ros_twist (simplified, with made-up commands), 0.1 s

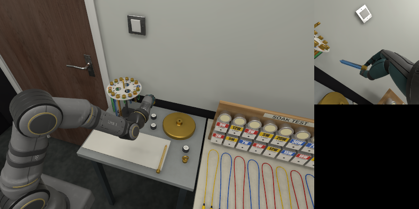R 559 -203 255, 73 -12 -67, 66 -10 74, 1, tips 13 31 104, 13 56 105, 4 34 54. Base. Camera -36 -402 847, 69 21 -69, 30 -95 1

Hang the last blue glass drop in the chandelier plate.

twist: {linear: {x: 0.124, y: 0.097, z: 0.100}, angular: {x: -0.73, y: -0.01, z: 0.63}}
gripper: {position: 0.000}
thumb: {thumb_x: 0.000, thumb_y: 0.000, thumb_z: 0.000}
index: {index_x: 0.000, index_y: 0.000, index_z: 0.000}
middle: {middle_x: 0.000, middle_y: 0.000, middle_z: 0.000}
cmd_vel: {linear: {x: 0.000, y: 0.000}, angular: {z: 0.00}}
